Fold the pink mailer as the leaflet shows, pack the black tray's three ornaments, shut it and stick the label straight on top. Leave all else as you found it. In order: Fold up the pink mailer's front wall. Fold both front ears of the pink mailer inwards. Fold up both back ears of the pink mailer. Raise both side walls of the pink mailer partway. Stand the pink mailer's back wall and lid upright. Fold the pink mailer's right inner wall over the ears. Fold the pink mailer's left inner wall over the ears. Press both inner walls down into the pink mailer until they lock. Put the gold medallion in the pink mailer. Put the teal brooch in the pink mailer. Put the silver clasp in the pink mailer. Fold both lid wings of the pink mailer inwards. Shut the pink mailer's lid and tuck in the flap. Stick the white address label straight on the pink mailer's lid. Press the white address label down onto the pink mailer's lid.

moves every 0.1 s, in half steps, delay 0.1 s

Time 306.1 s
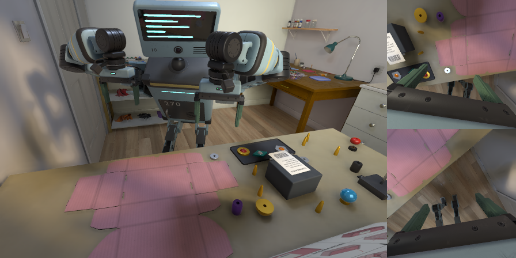C530 R427565419500600500401500515110e366533460 L514566378501600500401501516110e570531426

hold
R500494500e501508494 L500494500e500504496
R499482502e502516483 L499482502e500508491
R501468503e504514479 L501466503e497504489
R502456501e510502480 L502454501e493492492
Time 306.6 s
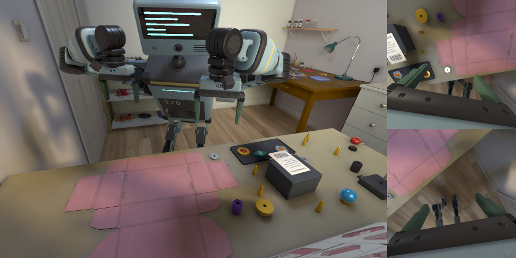C530 R427561419500600500401500515110e366535457 L514561378501600500401501516110e569532425

R500448500e514492482 L502448501498500499500e489482494
R500448500499500502500e512482490 L500448500e488476496
R500452500e508470497 L500452500500500500500e489474499
R500458500500500500500e504462505 L500458500e491474500
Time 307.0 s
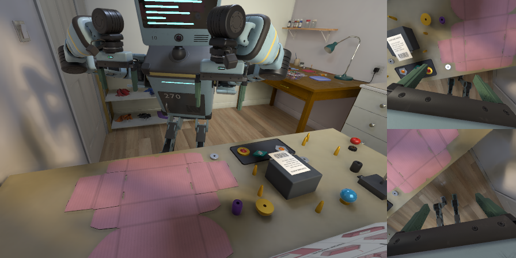C530 R427551419500600499401500515110e369533455 L514551378501600499401501516110e567528424

R500464500e502464505 L500464500e493474501
R500464500e502462505 L499464497e493472501
R501460498e503458506 L499462497e492466503
R501464498e504462505 L500464500e494466503
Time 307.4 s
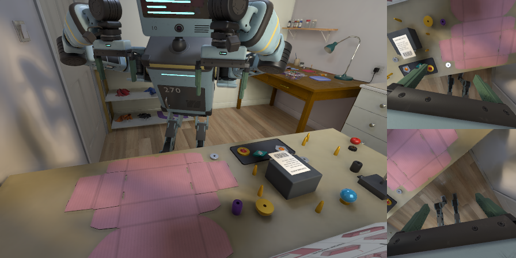C530 R427542419500600499401500515110e370524456 L514542378501600500401501516110e566522424

R500472500e503470504 L500472500e496470503
R498482499e498476504 L499484497e501474503
R499494497e500488500 L499496497502500501500
Re500496500
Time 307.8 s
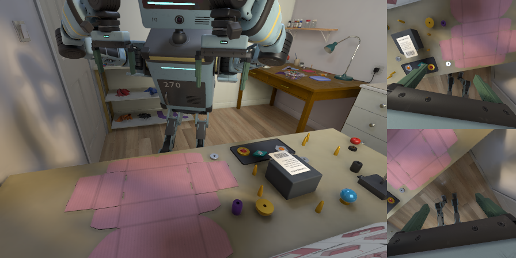C530 R427537419500600499401500515110e370517457 L514537378501600500401501516110e565516425

R500502500
hold
hold
B501499502
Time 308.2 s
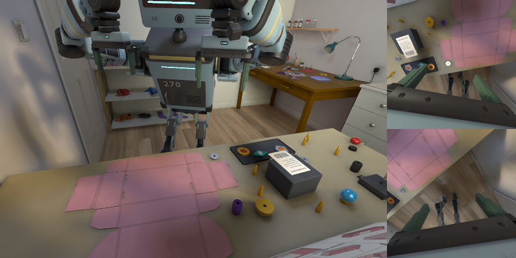C530 R427537419500600500401500515110e370517457 L514537378501600500401501516110e565515425

L500500500 B503494512
B507486526
B512478539
B515473548
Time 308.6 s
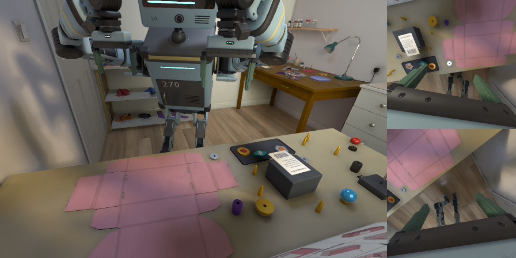C530 R430537413500600499400500508110e369517447 L519537379500600500400500509110e566515429

B516470553
B516471552
B514475546
B511481536
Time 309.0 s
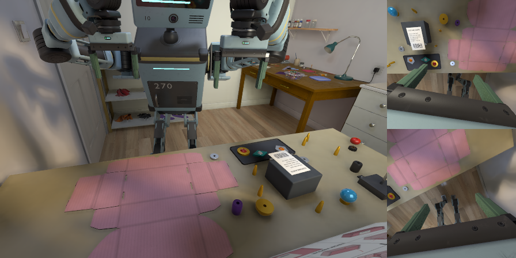C530 R434537402500600500400500495110e370517430 L527537380501600500400501495110e568515436

B507488522
hold
hold
R503498504500500500500
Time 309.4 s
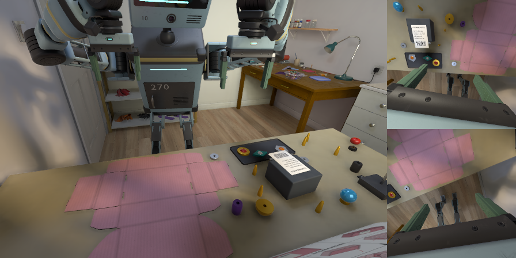C530 R437537398500600500401500489110e371517420 L531537381501600500401501490110e568515440

R500500500
hold
hold
hold
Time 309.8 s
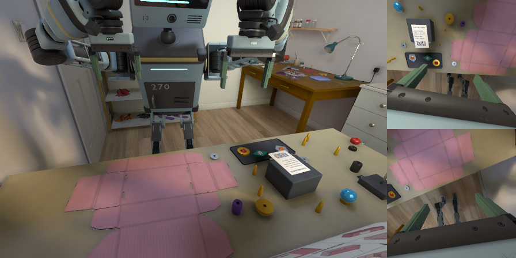C530 R437537398500600500401500489110e371517420 L531537381501600500401501490110e568515440

R506510492501516498495e495488506 L489510503500492500500e503496504
R514522482501534494484e492476511 L476522508500482500490e505492507
R521536473503556490500e494474512 L462536512498470499500e505488507
R527548465506574488487e500492504 L450548514497462501490e503488506
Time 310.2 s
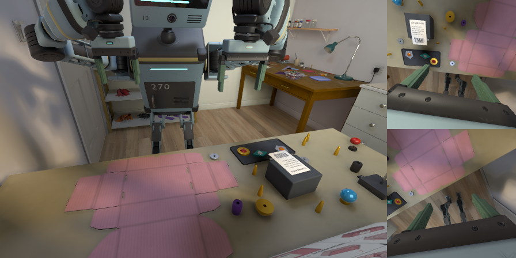C530 R439540395503600500400503507094e370515421 L527541382501600500402501480100e568514440

R531552458509584487500e506512492 L441558519497454501500e497496501
R534556457512586486488e511522488 L435564520497448501491
R534558457514588487500 L431566520499446502500
R534558457515588488488 L431566520499446502492
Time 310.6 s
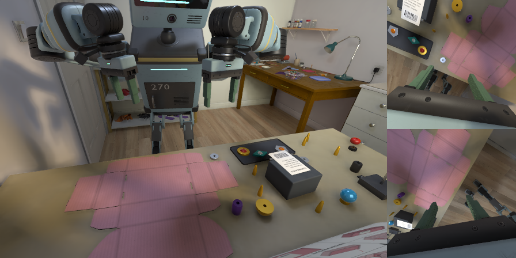C530 R446552386514599503425508565069e372516420 L514554386501600498415500447083e568514440

R534556457517588489500 L431566520497446501500
R534556457522586489488 L433568521496446503491
R532556456523586490500 L431566520496446503500
R534558457525586491488e522524489 L431566520498446504492
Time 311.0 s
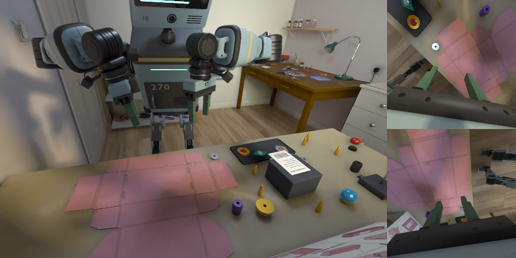C530 R453565377525597506482499598045e376522417 L499569391501600496443498418066e563518436

R534556457528586490500 L431566520498446504500
R533556458530584491488 L433566521498446504491
R531558458533582492500 L433566521496446503500e450516479
R534556457536582492489 L433568521496446503491e448518479
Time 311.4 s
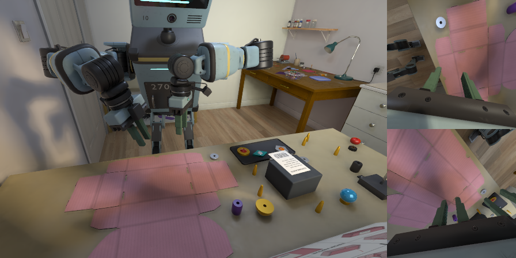C530 R462579366537593508550473582020e384531413 L482585396502600494486495401049e551523430

R534556457538582493500 L436568519498450504500e445522480
R533560458538578493492 L442568517498456504500e453530482
R528572463535566493500 L460566511498468504500e465534489
R522574471527552496500 L479560505497482501500
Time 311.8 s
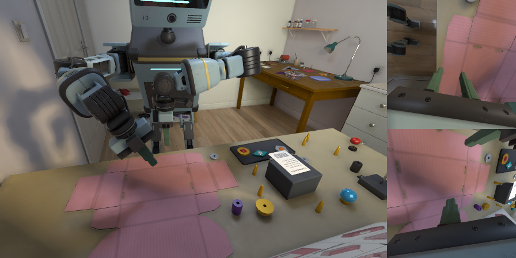C530 R468590358546588510580454538000e392537411 L470598399502600493516493401040e542527427

R512564486514530498500 L495546502
R505538494 L499528502499500502500
R500522500500500500500 L500514500
R500510500 L500506500
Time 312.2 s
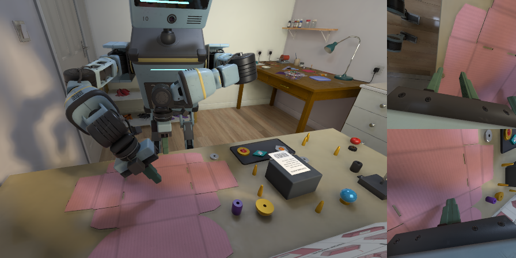C530 R470602355549587510585450518000e397545411 L469607400502600492520492402040e539532425

hold
hold
hold
R503522508 L503514504
R504542513 L505530507
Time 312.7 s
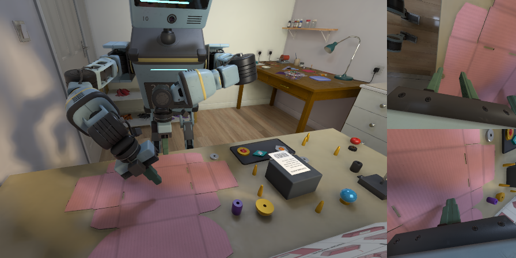C530 R470603355549587510585450518000e398546411 L469608400502600492520492402040e540533425

R504552513 L507540508500498500500
R504548509 L505538507
R503542506 L503530504
R502528501 L503522499
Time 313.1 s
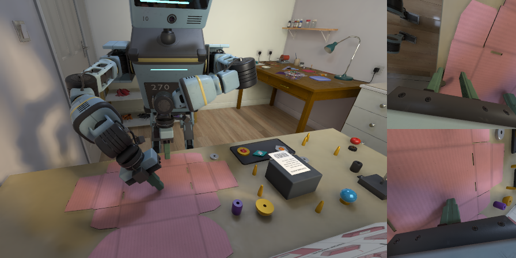C530 R471613358549587510585450518000e397551411 L470615401501600492521492403040e540537425

R500518500 L503512490
L505508482
L506496480495500497500
L505482482488500498500
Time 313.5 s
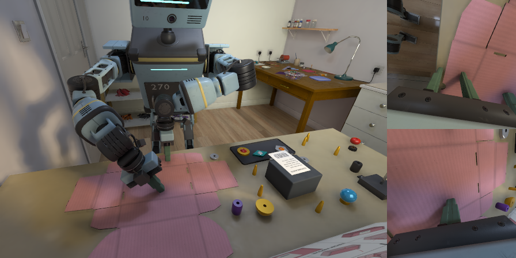C530 R472615358550586510584449518000e397553412 L471617400502600493521493402040e540538425

L502468488479500496500
L503460486473500495500
L504454479465500493500
L504454475462500491500e488448505
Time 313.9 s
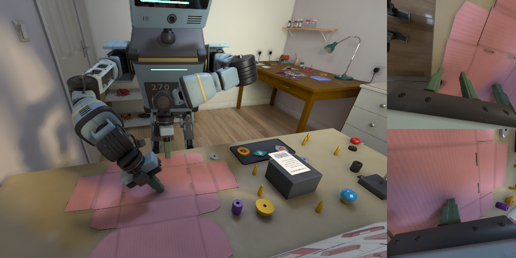C530 R472615357550586510584449518000e397553412 L471610398505597477520477405040e540531425

L506454467467500494500e490454506
L508458459476500494500
L511468449482498495500
L512476443486500497500
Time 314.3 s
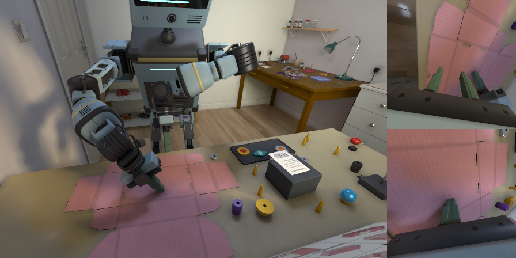C530 R472615357550586510584449518000e398553412 L472601392509590457518457412040e539524426

L513490439489500499500
L513502439489500499500
L512518443488500496500
L511530449488500496500
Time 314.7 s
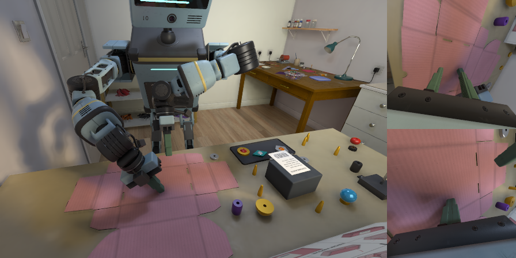C530 R472615357550586510584449518000e398553412 L475599379511585449518448416040e539524426

L506536463492500498500
L506534476496500500500
L504522488
hold
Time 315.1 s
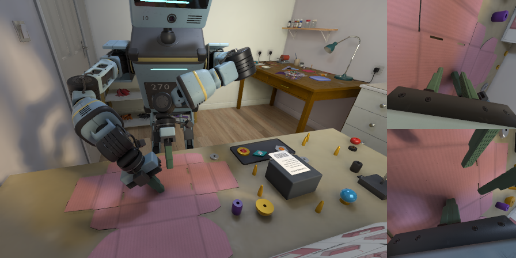C530 R472615357550586510584449518000e398553412 L477605371512582444517443420040e537530425

hold
hold
L496504521510500503500e502492501
L490508545522500505500
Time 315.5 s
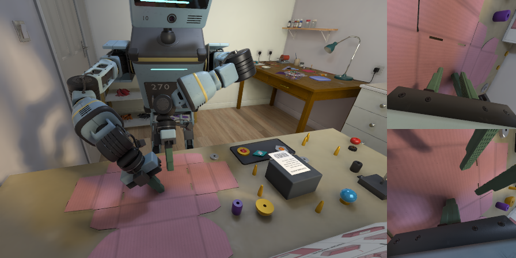C530 R472615357550586510584449518000e398553412 L477606371512582445517443419040e537530425

L485514576539500507500
L481518598549500510500
L480520604553502512500
L482522595549502510500
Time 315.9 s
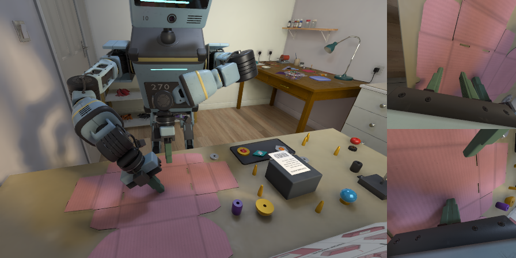C530 R472615357550586510584449518000e398553412 L473609389506596471520471406040e539531425

L488528566533500506500
L493534535518500505500
L496534512
L501526498e492508498
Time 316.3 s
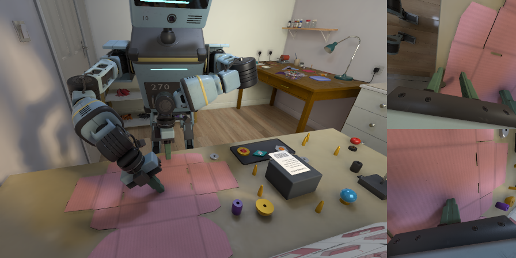C530 R472615357550586510584449518000e398553412 L471616401501600492520492402040e541537425

L502514496e494500499
L502510496
hold
hold
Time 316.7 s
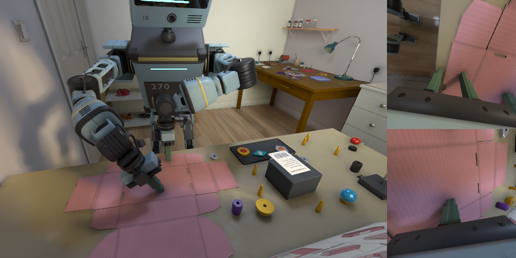C530 R472615357550586509584449518000e398552412 L471617401501600493520493402040e540537425

L502508488
L502504479
L503504477
L502502488
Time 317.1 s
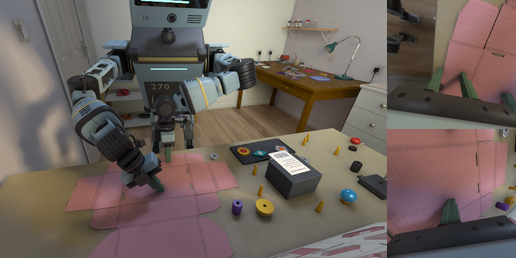C530 R472615357550586509584449518000e398553412 L471617399501600494520494402041e540538425

L501494489492500498500
L502482488488500498500
L502474488483498498500
L503472486479498496500
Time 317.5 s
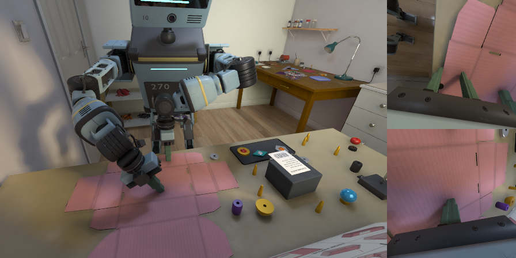C530 R471615357550586509584449518000e398552412 L471615399502599489520489403041e540536425

L502474483478500495500
L502476483481500497500
L501488494489500499500
L501496498
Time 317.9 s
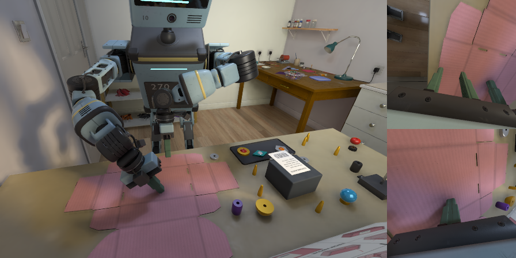C530 R471615357550586509584449518000e398552412 L471610397505597476519475405040e540531425

hold
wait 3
L501502498
L502502496
hold
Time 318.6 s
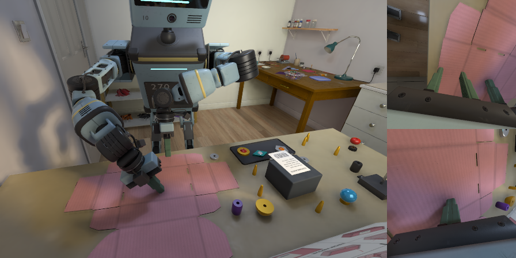C530 R471615357550586509584449518000e398552412 L472610397505597475519475405040e540530426

hold
hold
R484516501 L488502514492500498493
R466516496 L474504532481500497478
R448518491 L456506554468500492500
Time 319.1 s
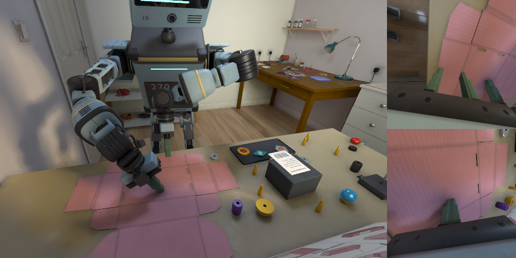C530 R471615357550586510584449518000e397553412 L471610398505596473519472406040e539530425

R441518487 L442508569460500490482
R440518485 L439510574457500491500
R445518485 L447508563461500493500
R460518490 L469504538478500495500e434516506
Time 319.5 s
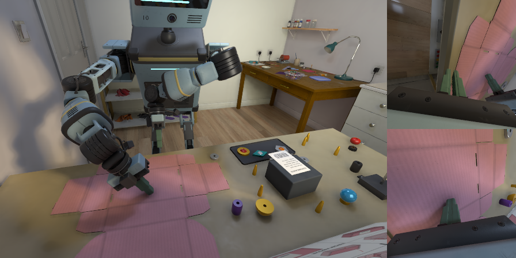C530 R462615355551586510584448519000e392553412 L460611411511584447517446417006e521529425

L490502511e489528499
Le514538494
R484516496 L496504503498500499494e504536497
R470516493 L485504515490500497500e477520501
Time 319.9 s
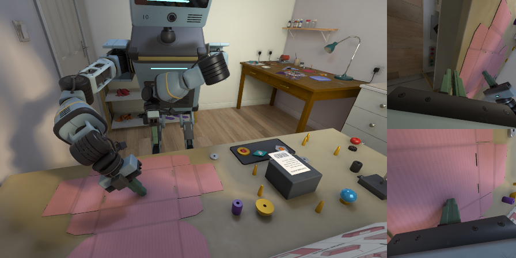C530 R458615354550586510584448518000e390553412 L456612417512578439515438423006e514537425

R466516491e491500500 L485500517488500498500
L491502509
hold
R492518498
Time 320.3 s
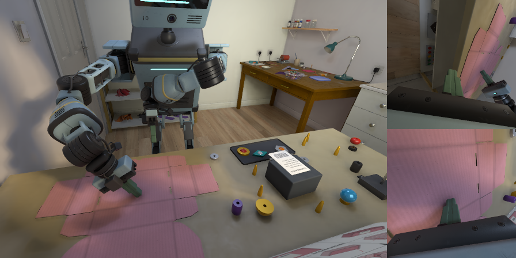C530 R454615353550586510584449518000e388552412 L453612419513574434514433427000e509537426

hold
hold
hold
Le505512498
Le511526497
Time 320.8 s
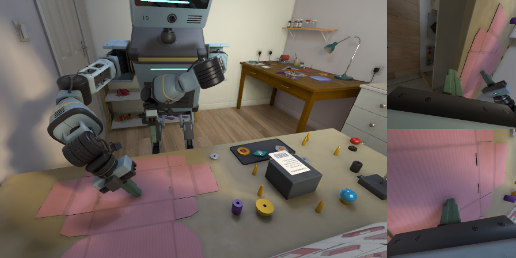C530 R454615353550586510584449518000e389553412 L453612419513574434514433427000e509537426

Le515538497
R490516502 L498502499e514540498
R486516518 L497504501e504524500
R482518538 L493506505e492512503
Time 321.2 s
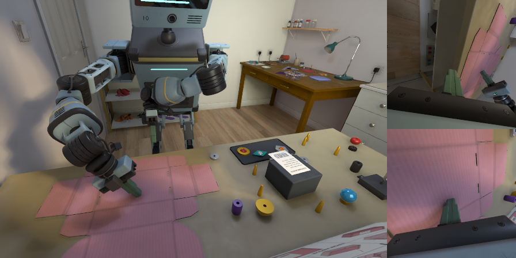C530 R454615353550586510584449518000e386552413 L453612419513574434515433427000e512545425

R480518555 L486506509500498500500
R481518562 L486508509
R485518560 L490508506
R487518552 L494506503
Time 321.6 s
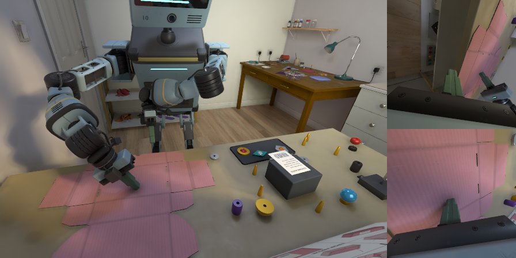C530 R450615363550586508584449518000e373550416 L451613421514574435515433427000e509547426

R491518534
hold
L500500500
hold
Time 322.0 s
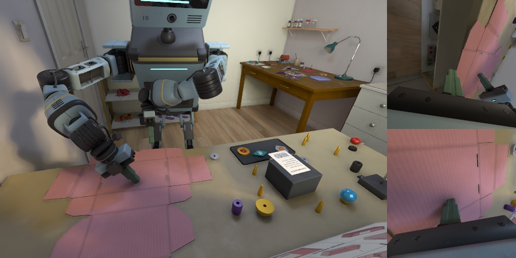C530 R449615367550586508584449518000e370549417 L450614421514574434515433427000e508547426

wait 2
L501512489
L504524479
L507532474500502500500
L505532473
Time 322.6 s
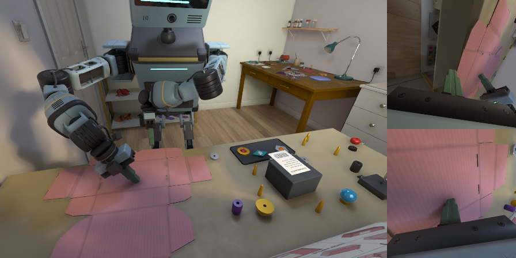C530 R449615367550586509584449518000e370549417 L451616419514574434515433427000e509548426

L504528475500502500500
L504522479500502500500
L504506484
L503488486
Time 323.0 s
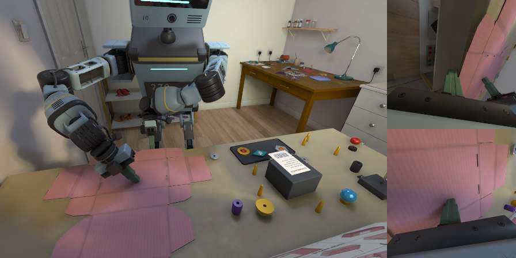C530 R449615367550586509584449518000e370549417 L452623414513574434514433427000e512550426

L502474488502500501500
L502464488502500501500
L504456479502500501500
L506454471503500499500
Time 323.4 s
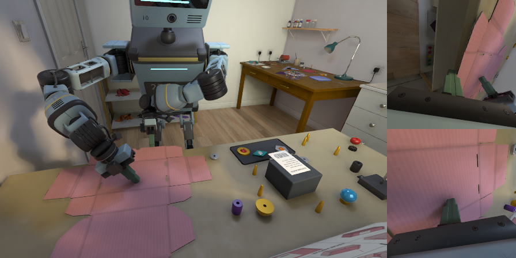C530 R449615367550586509584449518000e370549417 L452617413512576436514434426000e514546425

L507454461502498501500
L508460455504498502500
L509470448504500500500
L511480445504500500500
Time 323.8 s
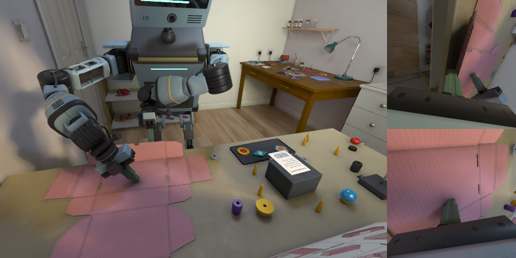C530 R449615367550586508584449518000e370549417 L454607406511578438514437424000e519540424

L511492440
L512504443504498502500
L511514445504498500500
L511524449504500500500
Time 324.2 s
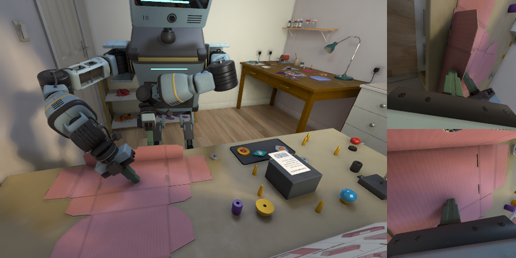C530 R449615367550586508584449518000e370549417 L456606394511580440515440422000e523540424

L510530460
L507530470502500501500
L505520482
hold
